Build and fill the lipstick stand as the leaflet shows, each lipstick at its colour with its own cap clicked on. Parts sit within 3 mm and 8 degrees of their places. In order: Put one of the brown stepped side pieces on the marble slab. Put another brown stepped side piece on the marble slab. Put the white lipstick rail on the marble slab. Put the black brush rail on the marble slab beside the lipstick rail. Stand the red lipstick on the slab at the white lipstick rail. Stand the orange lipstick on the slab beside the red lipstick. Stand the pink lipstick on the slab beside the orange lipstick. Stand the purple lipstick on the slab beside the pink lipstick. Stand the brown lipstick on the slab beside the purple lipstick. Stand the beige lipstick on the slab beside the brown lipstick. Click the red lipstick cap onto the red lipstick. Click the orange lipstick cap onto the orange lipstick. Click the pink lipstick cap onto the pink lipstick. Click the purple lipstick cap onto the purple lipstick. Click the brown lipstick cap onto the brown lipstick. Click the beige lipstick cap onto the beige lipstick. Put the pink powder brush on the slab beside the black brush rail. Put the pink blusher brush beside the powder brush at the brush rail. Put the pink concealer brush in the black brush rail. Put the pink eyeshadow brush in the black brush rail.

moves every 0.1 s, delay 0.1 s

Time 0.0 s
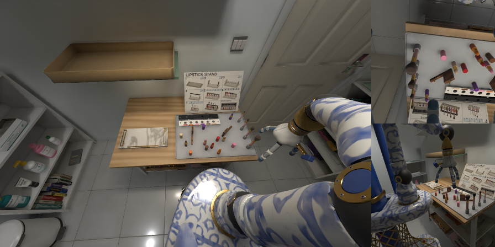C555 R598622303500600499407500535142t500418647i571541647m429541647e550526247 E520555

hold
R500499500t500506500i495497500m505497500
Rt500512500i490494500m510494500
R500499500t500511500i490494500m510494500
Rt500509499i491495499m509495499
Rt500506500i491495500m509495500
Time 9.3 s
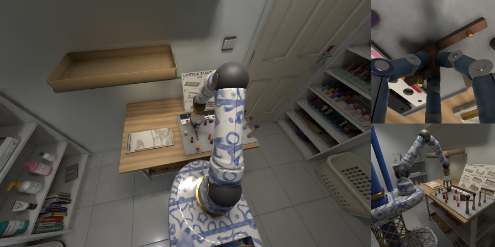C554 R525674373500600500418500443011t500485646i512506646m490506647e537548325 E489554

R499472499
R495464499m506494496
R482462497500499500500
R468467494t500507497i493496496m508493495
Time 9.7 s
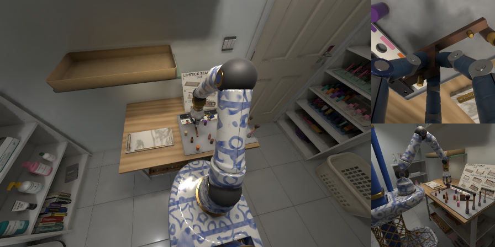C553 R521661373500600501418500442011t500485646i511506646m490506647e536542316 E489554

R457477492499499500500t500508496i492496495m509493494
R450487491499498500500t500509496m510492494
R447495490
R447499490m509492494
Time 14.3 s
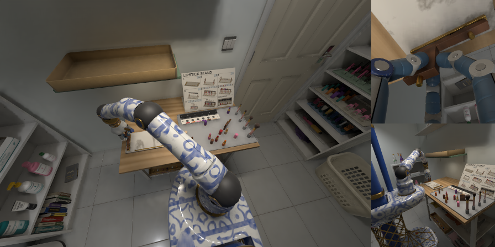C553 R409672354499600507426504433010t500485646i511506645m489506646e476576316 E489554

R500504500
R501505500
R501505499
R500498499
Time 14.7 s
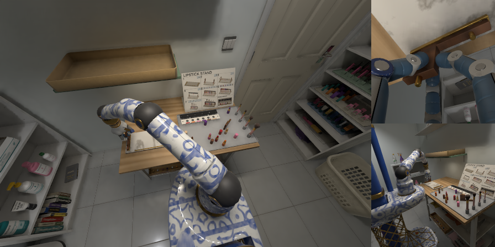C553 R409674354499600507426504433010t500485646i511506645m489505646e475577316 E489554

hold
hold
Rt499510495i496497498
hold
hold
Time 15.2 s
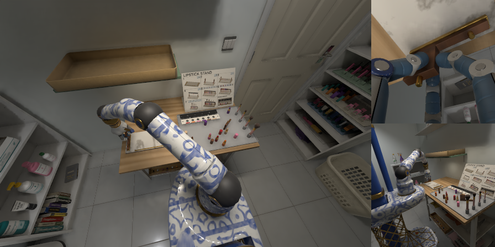C553 R409673354499600507426504433010t500485646i511506645m489506646e475577316 E489554

R500496500
R500493500
R500493500500501501500
R500496500
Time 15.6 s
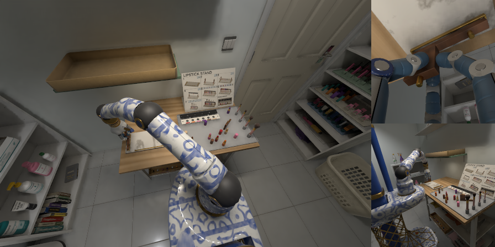C553 R409671354498600507425503434010t500485646i511506646m489506646e476575316 E489554

R500498500
hold
hold
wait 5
R500502500499501499500
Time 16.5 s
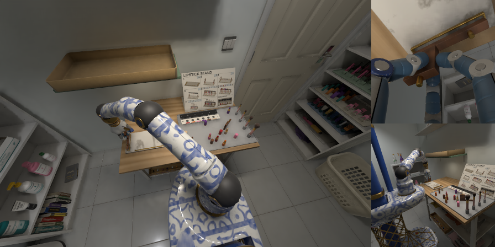C553 R409671354498600507425503434010t500485646i511506646m489506646e476575316 E489554

R500503500
R499503500
R499502500
R499502500
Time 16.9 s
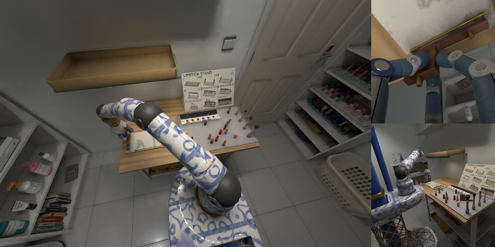C553 R409672354499600506424503435010t500485646i511506646m489506646e475577316 E489554

R499502500
R500504500
R500500500
hold
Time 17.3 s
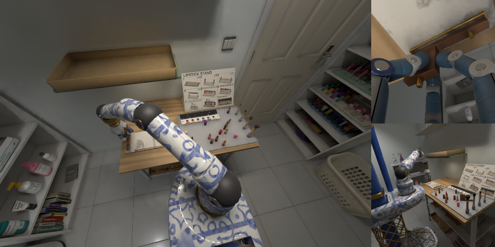C553 R408672354499600506424503435010t500486646i511506645m490506646e475577316 E489554

R500500500
hold
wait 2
R500498500i496498498m508490494
R501496500
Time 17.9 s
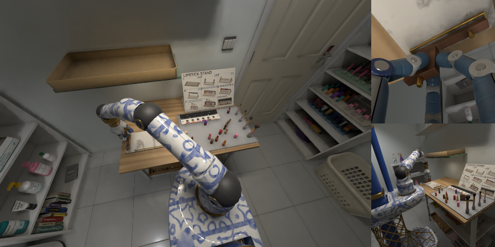C553 R408672354499600506424503435010t500486646i511506646m489506646e475577316 E489554

R501496500500501501500
R501497500500501502500
R500498500
hold
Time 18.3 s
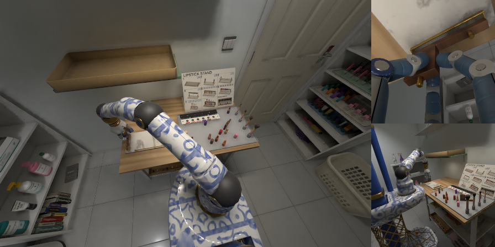C553 R409671354497600506424502435010t500486646i511506646m489506646e476575316 E489554

hold
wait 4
R501500500
R503501500500499500500
R504502501499499500500
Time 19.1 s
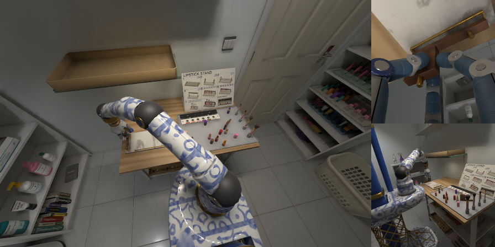C553 R409671354497600506424502435010t500486646i511506646m489506646e477575316 E489554

R502503501
R500503500
R499502500
R499502500
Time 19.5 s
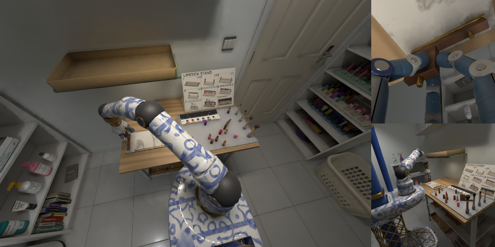C553 R409672354497600505424501435010t500486646i511506646m489506646e477576317 E489554

R500504500
R500500500
R501499500
hold
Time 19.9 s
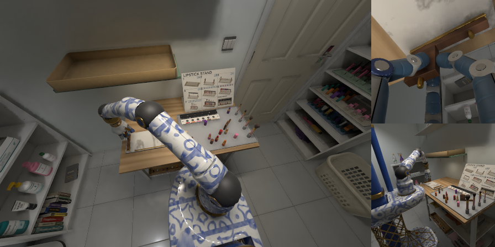C553 R409672354497600505424501435010t500486645i511507645m489506646e477576317 E489554

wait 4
R500499500
hold
R500498500500499502500
R500499500501499503500
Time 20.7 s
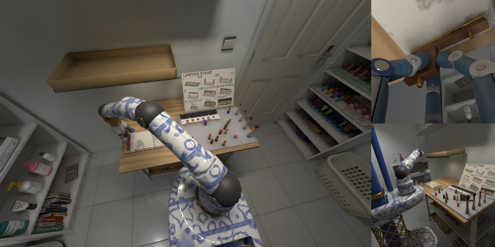C553 R409672354497600505424501434010t500486645i511507645m489506646e477575317 E489554

R500501500
R499504499
R500505499
R501504500
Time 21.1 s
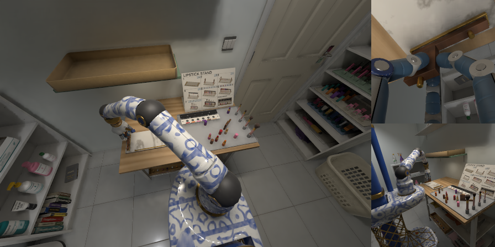C553 R409673354495600506425500434010t500486645i511507645m489506646e477575317 E489554

R500504500
R500504500
hold
hold
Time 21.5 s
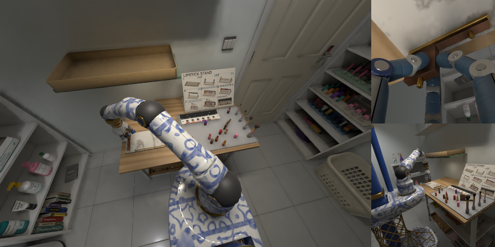C553 R409674354495600506425500434010t500486645i511507645m489506646e477575317 E489554

R500500500
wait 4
Rt500505498i498499499m505494497
Rt500501500i499500500m501499500
Rt500499500i501500500m499500500
Rt500498500i502501500m499501500
Ri502501500m498501500
Rt500498500i502501500
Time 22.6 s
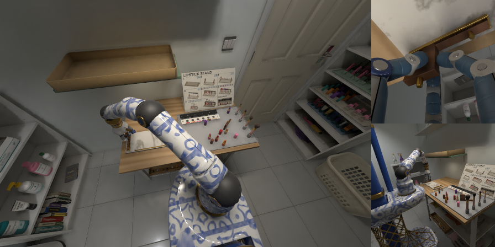C553 R409674354495600506425500434015t500483646i513507646m488507647e477575317 E489554

Rm498500499
hold
R500496500t500497500i504502501m495503500
R500490500
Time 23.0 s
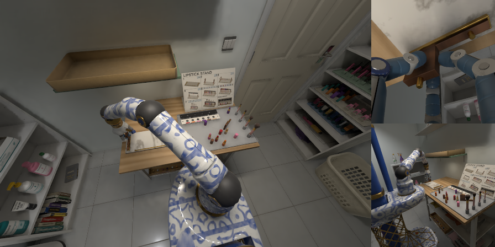C553 R409673354495600506425500434020t500481646i515509646m484509646e477575317 E489554

R502481500
R504471500i502501500
R514469502499505500500t500498501i503502500m498501500
R531479505498516501500
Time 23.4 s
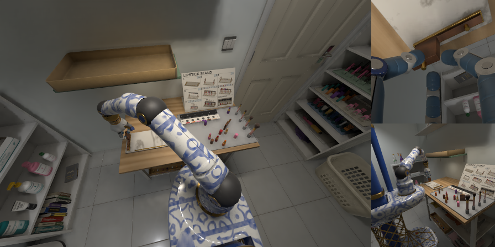C553 R414662355495600505421499439027t500479646i518511646m481511647e481568316 E489554

R544490508498526501500
R549496509498531501500t500499500
R549499509497533500500
R550500509497534500500
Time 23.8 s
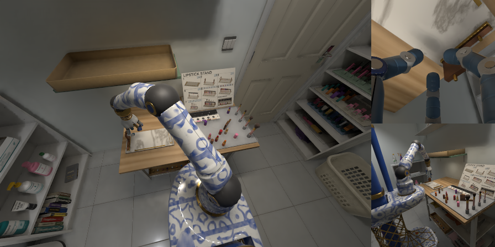C553 R432661358495600505403496475029t500478647i520511646m480511647e492556314 E489554

R549500509497533501500
R549500509497533501500
R549500509497533500500
R549500508498533500500
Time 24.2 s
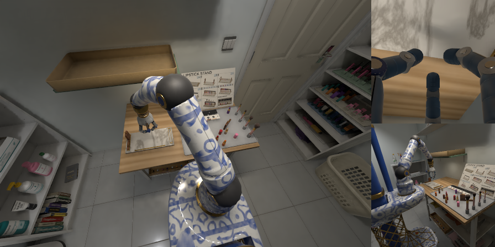C553 R453661361495600504403494525029t500477647i520511646m480511647e501548312 E489554

R549500508498533500500
R549500509497534500500
R549500509497534500500
R549500509498533500500
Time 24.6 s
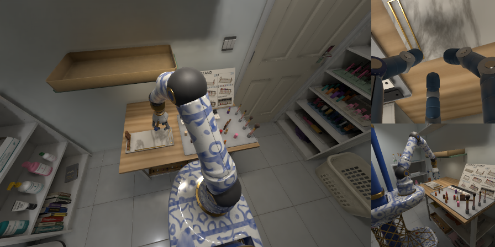C553 R477661365496600503433495574029t500477647i520512646m480511647e508544311 E489554

R549500509498533500500
R549500509498533500500
R549500508498533500500
R549499508499533500500
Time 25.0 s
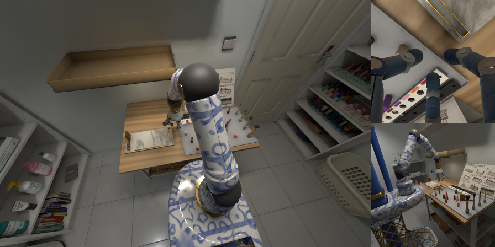C553 R496661368497600502471497596029t500477647i520512646m480511647e514541311 E489554

R550500509499533500500
R549500509499533500500e507500504
R549500508498533500500
R548500508498533500500
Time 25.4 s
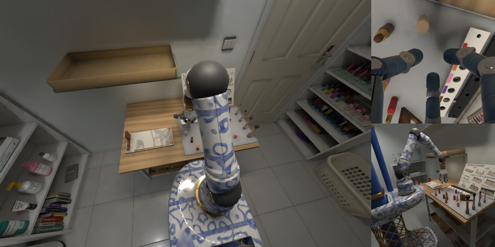C553 R517661372497600502521499598029t500477647i520512646m480511647e519541312 E489554

R549500509499533500500
R549500509499533499500
R549500508499533499500
R549500509499533499500
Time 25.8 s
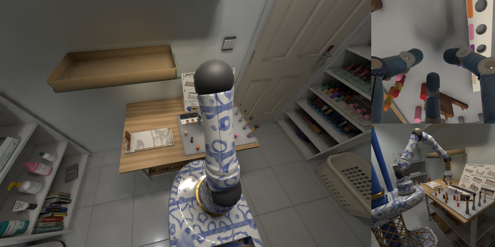C553 R538661375498600501566500575029t500477647i520512646m480511647e523543317 E489554

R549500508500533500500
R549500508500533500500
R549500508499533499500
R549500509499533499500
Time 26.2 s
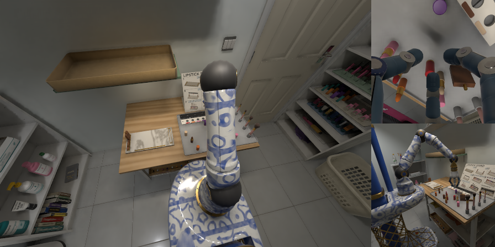C553 R560661379499600500594501534029t500477647i520512646m480511647e528547323 E489554

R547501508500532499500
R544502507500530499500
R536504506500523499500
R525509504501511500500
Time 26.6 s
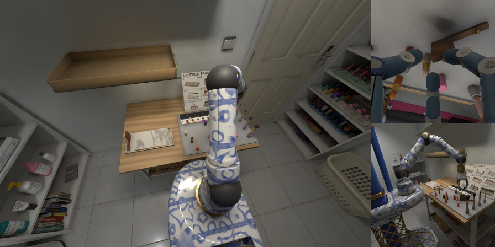C553 R579662382500600500599500490029t500477647i520512646m480511647e534554330 E489554

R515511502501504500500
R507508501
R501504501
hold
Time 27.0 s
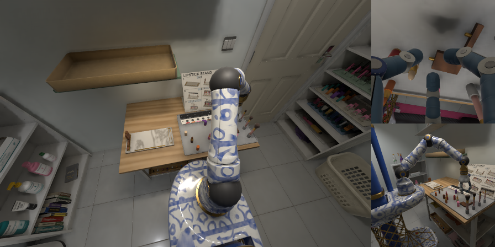C553 R582665382500600500599500488029t500477647i520512646m480511647e537557333 E489554

hold
R501497498500502497500
R503495496501505495500t500497500i502501500m498501500
R504496494502509491500t500492500i507504500m493504500
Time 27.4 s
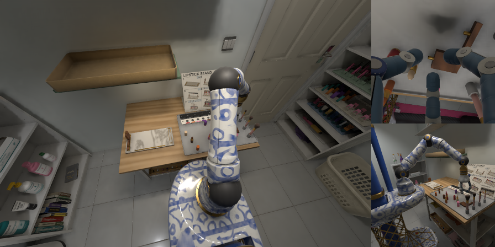C553 R583664381504600501599497485030t500477647i520512646m480511647e535556332 E489554

R506499492502512488500t500487500i512507500m488507500
R506500491503514486500t500487500i512507500m488507500
R507501491505515485500
R508503490506516485500e465509500
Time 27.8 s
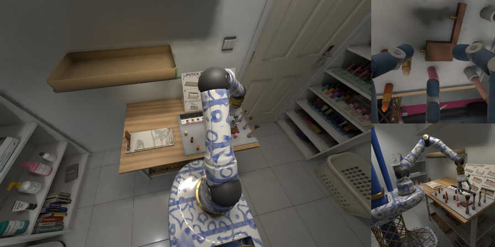C553 R586664378523597503591479465058t500463647i532519647m468518647e524555330 E489554

R508505490506516485500
R507506491507515485500
R506508492508515485500
R505510493509515484500
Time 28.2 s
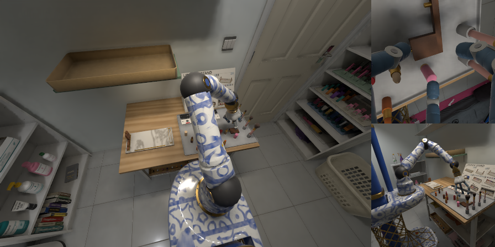C553 R590667374547588506572466439061t500462647i533519647m467519647e509562332 E489554

R503512495510514484500
R502514496511513485500
R502515496511512486500
R501515498509509488500
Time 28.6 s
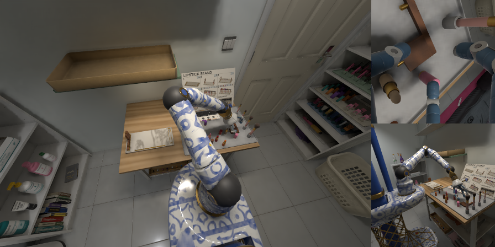C553 R592672372566575508551463422061t500462647i533519647m467519647e493579333 E489554

R500515499506506492500
R500513499503504496500
R500510499
R499506500
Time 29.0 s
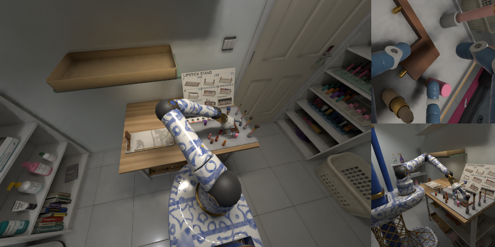C553 R592677372570571508545464418061t500462647i533519647m467519647e487590334 E489554

hold
R500500500
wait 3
R500500500
R500501501501500500500
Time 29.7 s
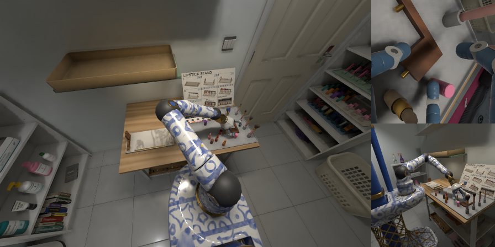C553 R592677372570571508545464418061t500462647i533519647m467519647e487590334 E489554

R500502501
R501504500
R500505500
R500506500
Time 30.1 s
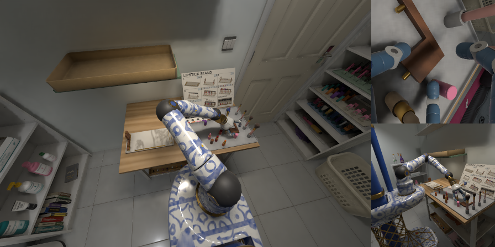C553 R592679372570571508545465418061t500462647i533519647m467519647e488591334 E489554

R500506500
R500505500
R500503500
R500503500
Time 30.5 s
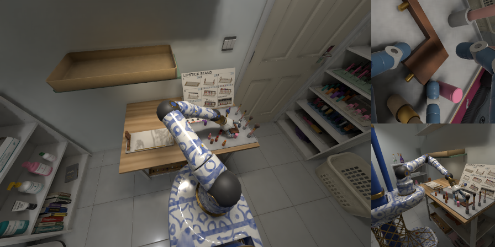C553 R592681372570571508545465418061t500462647i533519647m467519647e488592335 E489554

R500504500
R500504500
R500500500
R500499499
